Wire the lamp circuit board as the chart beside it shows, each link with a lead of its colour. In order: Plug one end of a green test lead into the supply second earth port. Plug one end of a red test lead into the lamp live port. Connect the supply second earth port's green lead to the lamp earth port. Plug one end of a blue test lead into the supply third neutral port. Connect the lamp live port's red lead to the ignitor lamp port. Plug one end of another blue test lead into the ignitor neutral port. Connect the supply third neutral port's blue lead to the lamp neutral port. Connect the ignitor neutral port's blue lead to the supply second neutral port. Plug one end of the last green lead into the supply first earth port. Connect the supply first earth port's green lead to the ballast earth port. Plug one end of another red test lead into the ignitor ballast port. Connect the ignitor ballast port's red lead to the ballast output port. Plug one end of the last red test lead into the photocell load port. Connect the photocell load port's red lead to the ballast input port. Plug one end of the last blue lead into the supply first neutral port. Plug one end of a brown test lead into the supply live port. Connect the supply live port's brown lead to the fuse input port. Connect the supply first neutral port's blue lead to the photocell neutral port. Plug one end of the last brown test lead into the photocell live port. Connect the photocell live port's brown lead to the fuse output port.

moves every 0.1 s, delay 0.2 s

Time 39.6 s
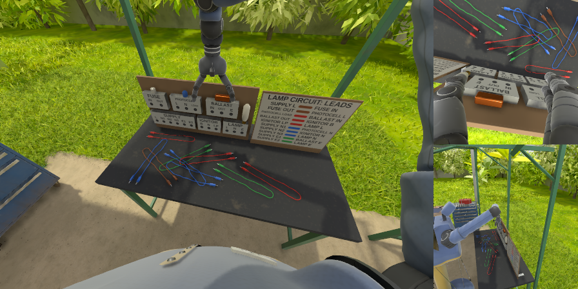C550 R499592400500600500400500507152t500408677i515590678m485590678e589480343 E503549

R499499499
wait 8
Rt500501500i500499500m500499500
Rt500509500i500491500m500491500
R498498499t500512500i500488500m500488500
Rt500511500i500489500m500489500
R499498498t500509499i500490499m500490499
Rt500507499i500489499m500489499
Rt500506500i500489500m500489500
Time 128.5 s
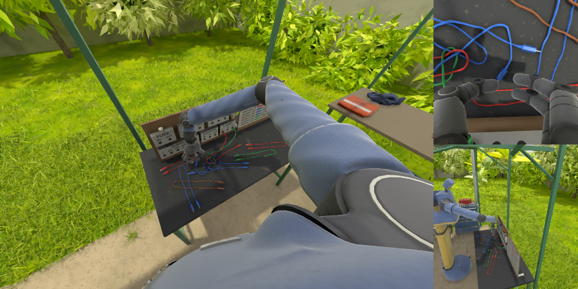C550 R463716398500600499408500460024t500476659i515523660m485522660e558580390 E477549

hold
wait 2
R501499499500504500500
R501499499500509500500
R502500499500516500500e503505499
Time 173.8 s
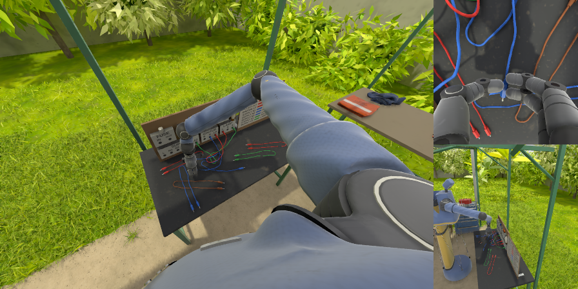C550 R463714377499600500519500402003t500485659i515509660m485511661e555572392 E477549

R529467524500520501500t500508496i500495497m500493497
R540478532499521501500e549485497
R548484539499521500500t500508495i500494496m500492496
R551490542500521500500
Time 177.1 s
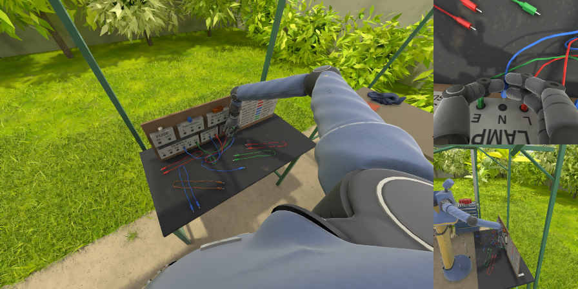C550 R533706451497600504414499449001t500486659i515509661m485511661e604568382 E477549

R496499504t500522484i500482488m500480488
R495499505500501500500
R496499506500501500500
R496498506
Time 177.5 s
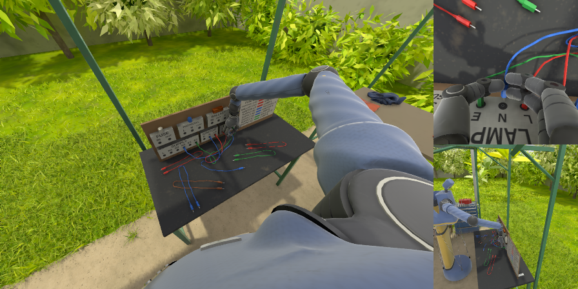C550 R532707453498600504413500450001t500486659i515508661m485511661e602568383 E477549

R495498505
R495497504
R495497503
R496497503
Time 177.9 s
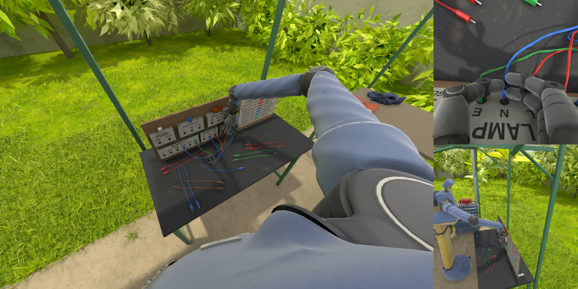C550 R531706456497600503413499450001t500486659i515508661m485511661e599569384 E477549

hold
hold
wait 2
R496496503
R494494505
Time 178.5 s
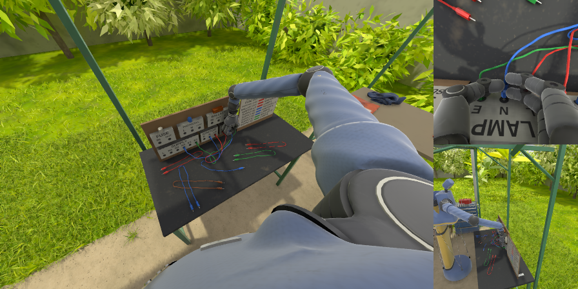C550 R530706456497600503413499450001t500486659i515508661m485511661e599569384 E477549

R493494507
R493495508
R493495508e489499503
R495496505
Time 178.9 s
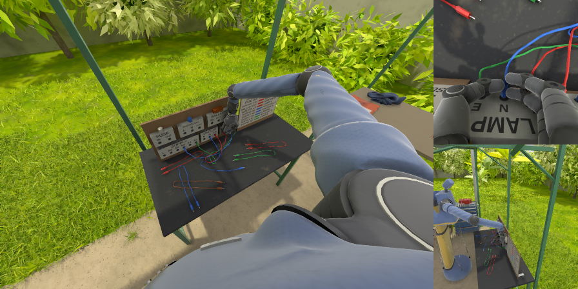C550 R529706458498600503413500450001t500486660i515508661m485511662e596569385 E477549

R497496502
R498497500
R499497499
hold
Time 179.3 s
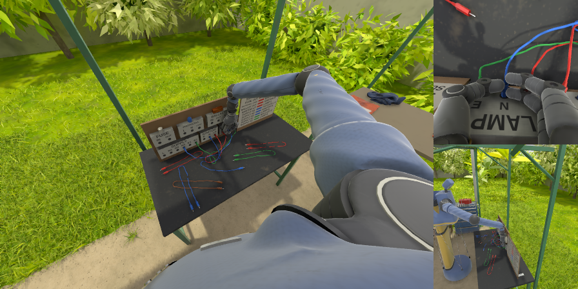C550 R529706459498600503413500450001t500486660i515508661m485511662e596568385 E477549

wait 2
R498498499t500520485i500485489m500482488
Rt500509493i500496495m500493494
R499498498t500494500i500509499m500507498
Rt500490500i500514500m500511499
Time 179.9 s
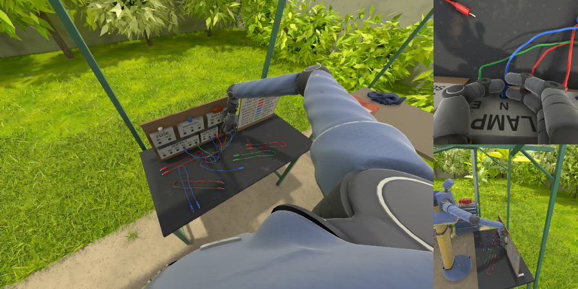C550 R529706458498600503413500450001t500486660i515508661m485511662e597568385 E477549

R499498498t500488500i500515500m500512499
Rt500489500i500509501m500511501
Rt500492500i500503500m500505500
Rm500501500
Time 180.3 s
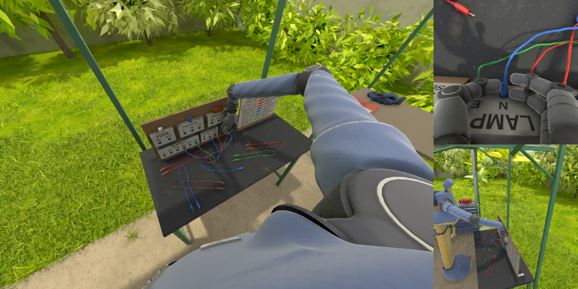C550 R529706458498600504413500450021t500477659i515521660m485521660e597568385 E477549

hold
Rt500499501
Rm500499501
Rt500500501
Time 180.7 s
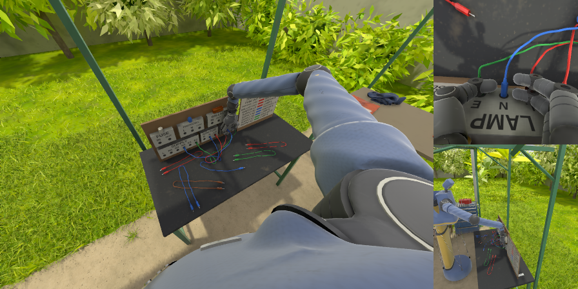C550 R529706458498600504413500450028t500473658i515523660m485524660e597568385 E477549

R501499498t500501501
R502493496
R504486491t500502501
R509479481
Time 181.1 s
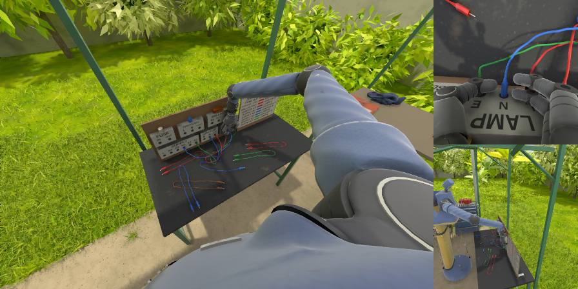C550 R530706458498600504413500450027t500474658i515523660m485523660e598568385 E477549

R515477470500501500500t500502500
R519479460500506500500e536490486
R519483455499513500500e536492484
R515491453499524500500
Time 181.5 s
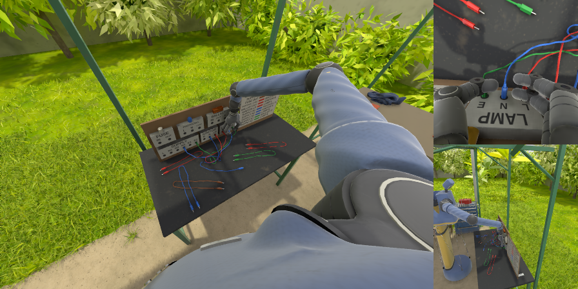C550 R534698449498600504412500452025t500475659i515523660m485523660e611563379 E477549

R510499452498534500500
R507507452498539500500
R505512455498540500500e517513489
R506519455498541500500e514515490
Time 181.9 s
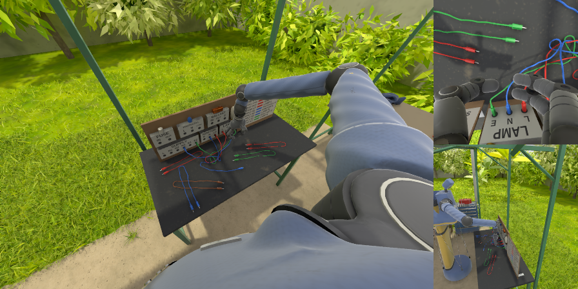C550 R540696430500600505401500488025t500476659i515523660m485523660e623565373 E477549

R505521455498542501500e513516490
R506522455498542501500e514516489
R507522455498541501500
R506521457498540501500
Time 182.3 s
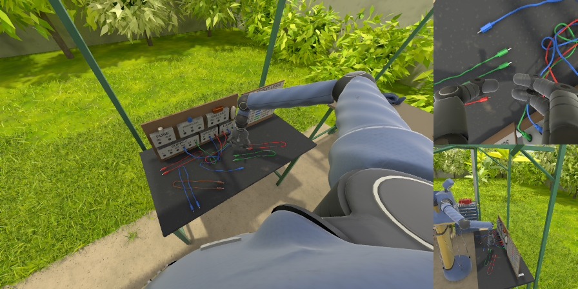C550 R542704412501600503411500546025t500476659i515523660m485523660e629570369 E477549

R506520460499537501500
R504517465499532501500
R503515470499527501500e509508492
R503511477499521501500
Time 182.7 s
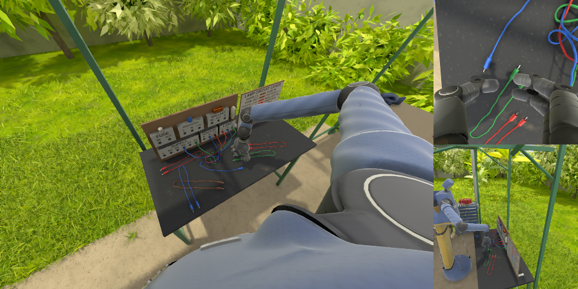C550 R544713395501600501448500586025t500476659i515523660m485523660e634577364 E477549

R503507483500516500500
R501504488500510500500
R500502492500505500500
R500500496500502500500
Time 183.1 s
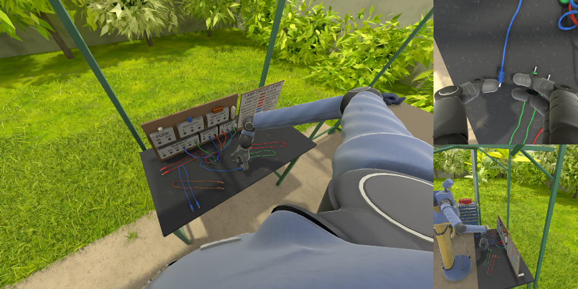C550 R546718387500600500475500597025t500476659i515523660m485523660e636579362 E477549

hold
hold
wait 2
R497505499
R495511498
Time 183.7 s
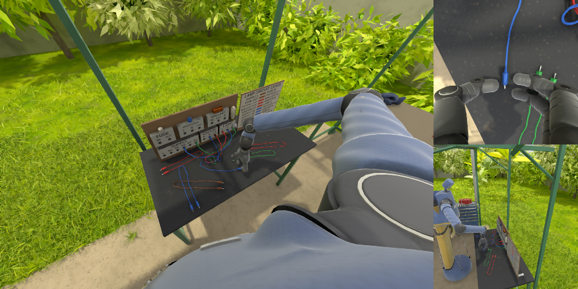C550 R546718385500600500477500597025t500476659i515523660m485523660e636580362 E477549

R494516498500501500500
R495516498
R496515498
R499512498
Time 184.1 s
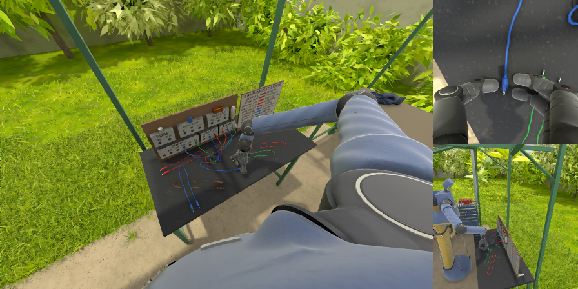C550 R544725385500600500478500598025t500476659i515523660m485523660e633583363 E477549

R500506498
hold
hold
R500498499t500503500i500496500m500496500
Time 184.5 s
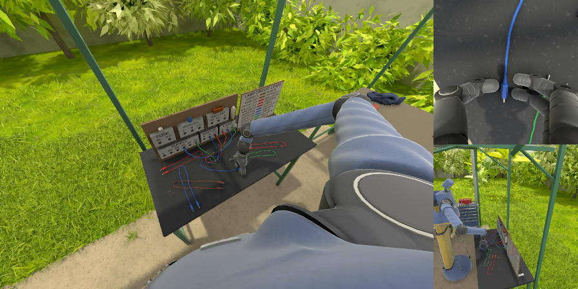C550 R544728385500600500478500598024t500476659i515523660m485522660e632585363 E477549

R500496499t500504500i500495500m500495500
Rt500504500m500495500
Rt500504500i500495500m500495500
Rt500503500i500495500m500495500
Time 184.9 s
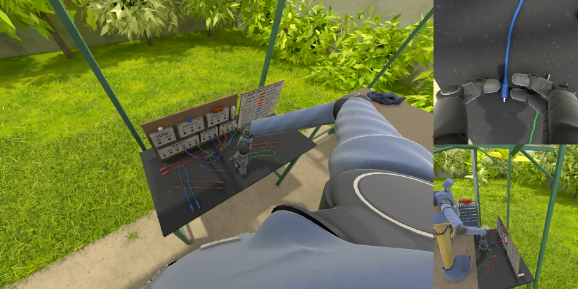C550 R544727385500600500478500598016t500480659i515519660m485518660e633585363 E477549

R499498499t500503500i500495500m500495500
Rt500504500i500495500m500495500
Rt500504500i500495500m500495500
Rt500504500i500495500m500495500
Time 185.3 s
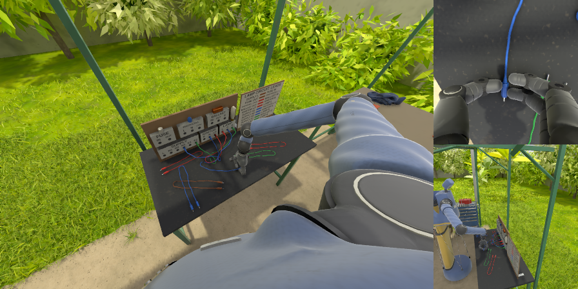C550 R544727385500600500478500598007t500483659i515513660m485513660e633585363 E477549

Rt500499500i500495500m500501500
R500497499t500504498i500498499m500497498
R500491499i500498498m500496498
R499484499500499500500e505492499
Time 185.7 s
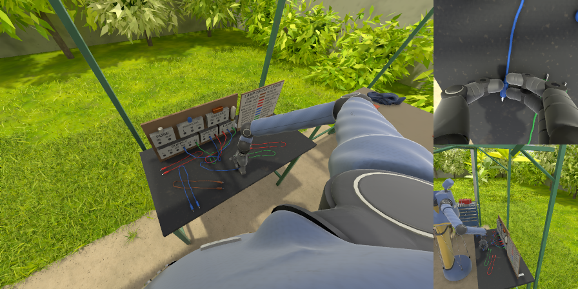C550 R544727385500600500478500598004t500484659i515509660m485512660e633585363 E477549

R499477498500497500500i500498498e505487500
R498473498500494500500t500505498m500495498
R492474499500490500500t500505497i500497498
R483476499499486499500
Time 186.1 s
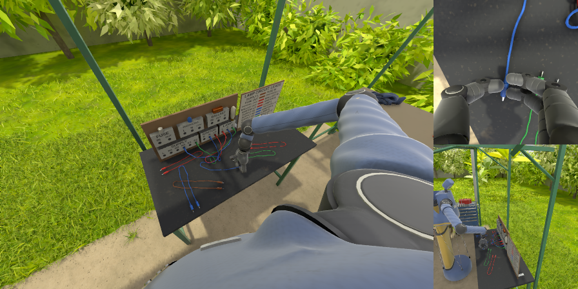C550 R543719385500600500474500597003t500485659i515510660m485511661e635580363 E477549

R470476500499481498500t500506497i500496498m500494497
R457475500499477498500
R446476499499472498500t500507496i500495497m500493496e455495529
R439479499499469498500e445494532
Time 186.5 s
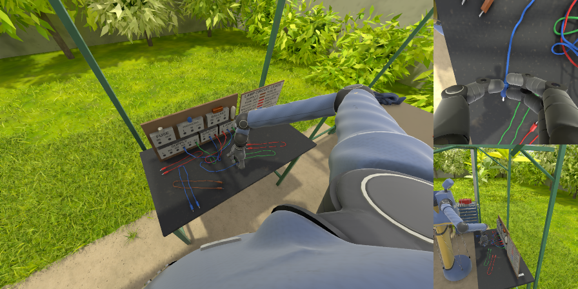C550 R532709386501600499450501587003t500486659i515510660m485511661e626578369 E477549

R437483500500468498500e438495531
R435486499500467498500t500508495i500494497m500492496
R435487498500466498500
R435487499500466498500t500509494i500493496m500491495
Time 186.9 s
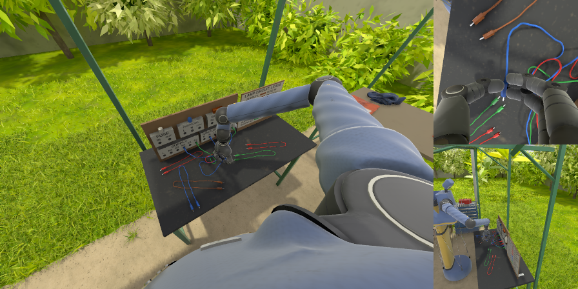C550 R507702386504600500417504555003t500486659i515510660m485511661e602576382 E477549

R435487499501466498500e433493518
R435488499501467499500e434492514
R435488499502467499500t500510494i500492496m500490495e435490511
R437490498502467499500e435490507
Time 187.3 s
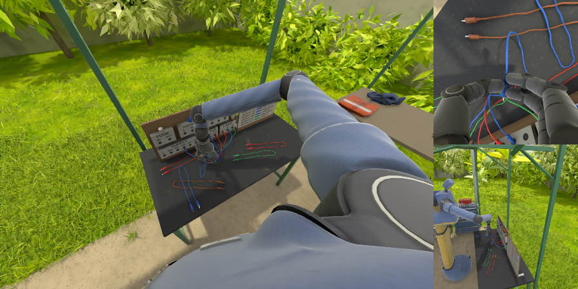C550 R481698387506600502401506510003t500486659i515510660m485511661e574573390 E477549

R440491499502468499500t500511493i500491495m500489494e434478505
R445495500501471499500e440477502
R453501505501477500500e452489499
R461507509501483500500t500512492i500491494m500488493
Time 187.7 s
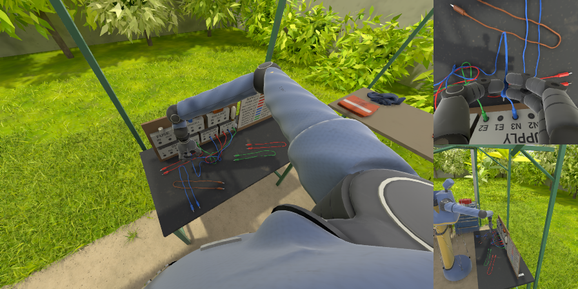C550 R456695387506600507407508465002t500486659i515509660m485511661e547565393 E477549

R472514517501490500500
R480519521
R487519520501499501500t500514491i500489493m500487492
R490515515
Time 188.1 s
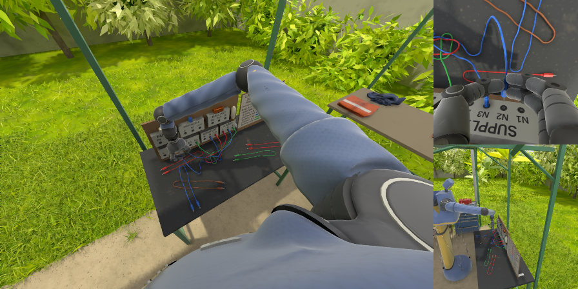C550 R443701394506600508414509450002t500486659i515509660m485511661e534567391 E477549

R494510509
R496506504t500515490m500486491
hold
R499499500t500516490i500488492m500485491
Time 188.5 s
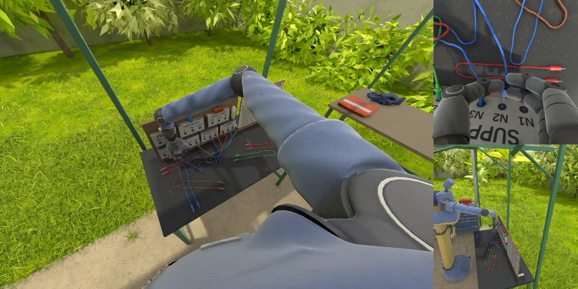C550 R440706399505600508414509449002t500486659i515509660m485511661e531571390 E477549

hold
hold
Rt500517489i500486492m500484490
hold
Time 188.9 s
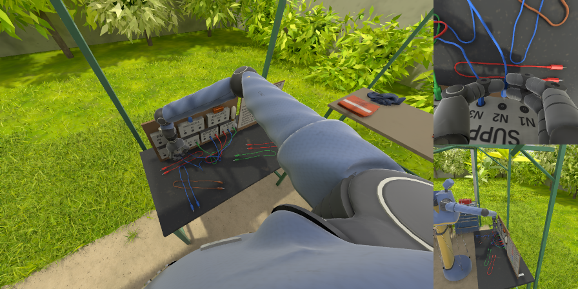C550 R440706400505600509414509449002t500486659i515509660m485511661e531571390 E477549

hold
Rt500518488i500486490m500483489
Rt500520487i500484490m500482490
hold
Rt500520486m500481489
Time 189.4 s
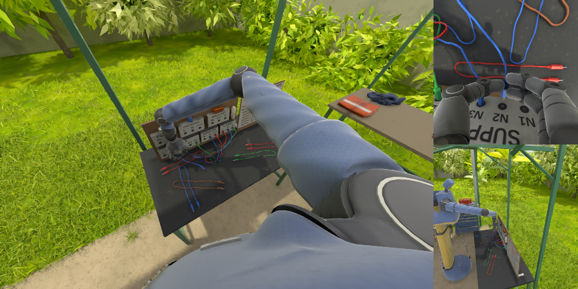C550 R440706400505599509414509450001t500487659i515509661m485512661e531571390 E477549

Rt500521485i500483489m500480488
hold
Rt500522484i500482488m500479487
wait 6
R499499501
R497499504
R497500506500501500500
R496500506
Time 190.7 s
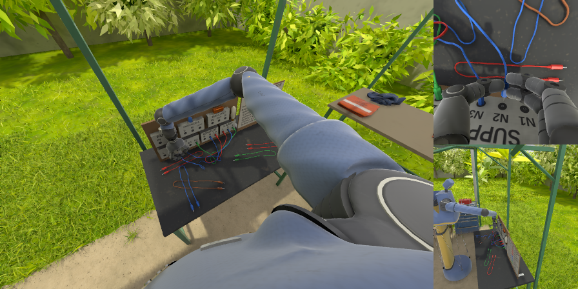C550 R440706400505600509414509449001t500487659i515509661m485512661e531571390 E477549

R497499505
R496497505
R497497505
R497497504
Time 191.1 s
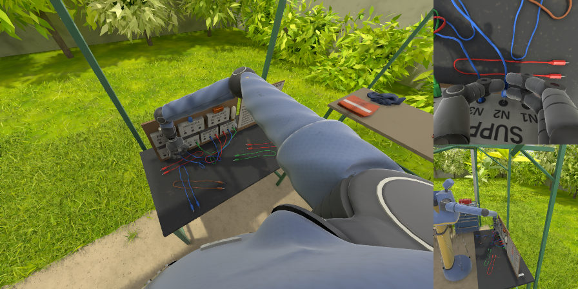C550 R439707403505600508414509450001t500487659i515509661m485512661e530571390 E477549

R497496502
Re496496500
hold
hold
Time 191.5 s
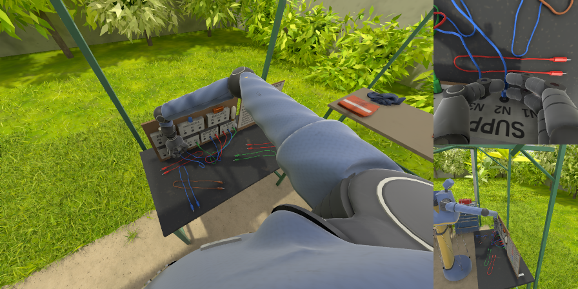C550 R438706405505600508414509450001t500487659i515509661m485512662e529571390 E477549

hold
R498496502
R496495505
R495495507
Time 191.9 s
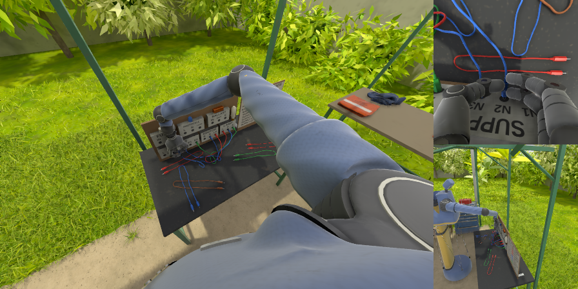C550 R438706405505600508414509450001t500487659i515509661m485512662e528570390 E477549

R494495507
R496495505
hold
R498496502
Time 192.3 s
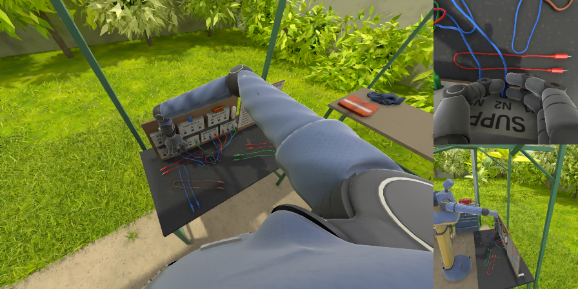C550 R437705407505600508414508450001t500487660i515509661m485512662e527570390 E477549

R499497500e498498499
hold
R499497499
hold
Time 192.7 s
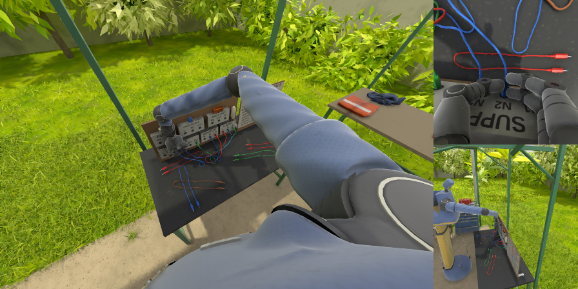C550 R437708406505600508414509450001t500487660i515509661m485511662e527571390 E477549

hold
hold
hold
R499498499t500521485i500483489m500480487
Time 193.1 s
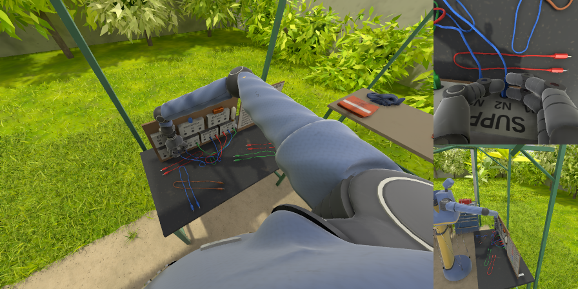C550 R437708406505600508414509450001t500487660i515509661m485511662e527571390 E477549

R500498498t500511491i500493494m500490492
Rt500497498i500506498m500504497
Rt500489500i500513499m500511498
Rt500488501i500514500m500512499
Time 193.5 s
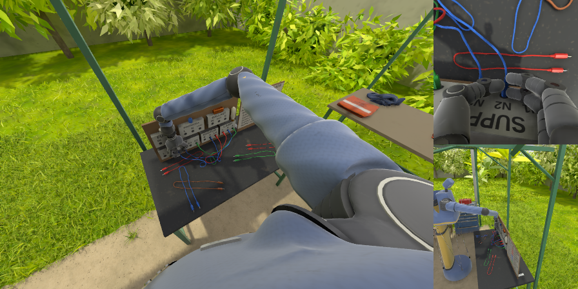C550 R437708406505600508414509450002t500486659i515510660m485512661e527571390 E477549

Rt500491500i500510501m500509500
Rt500497499m500503500
Rt500500499i500501500
hold
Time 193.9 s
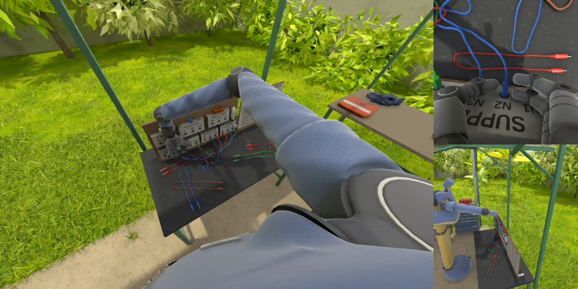C550 R437707406505600509414509450025t500475658i515523660m485523660e527571390 E477549

Ri500499500
R500499498
hold
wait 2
R501492496
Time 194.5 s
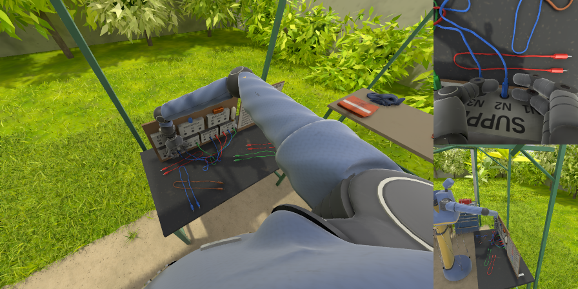C550 R437708406505600508414509450024t500476658i515522660m485523660e527571390 E477549

R504485492
R509479483
R515479474
R521482472499498500500e520491504
R527486475499496500500e526491504
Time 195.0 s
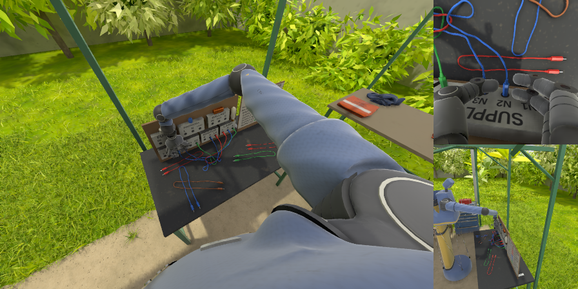C550 R440702401505599509414509450024t500476658i515522660m485523660e533567391 E477549

R540491485499491500500e542490505
R551495496498486501500e554493504
R560498507497482501500e565493502
R564499513496480502500e568492498
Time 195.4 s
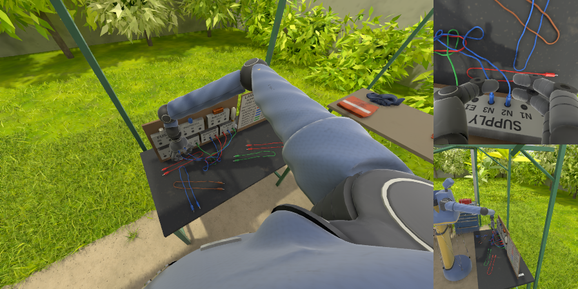C550 R453697394503600509419508442024t500476658i515522660m485523660e550563393 E477549

R564502515496480502500e568493495
R564501515497479501500e566492492
R563503514497479501500e559493490
R562501516497480501500
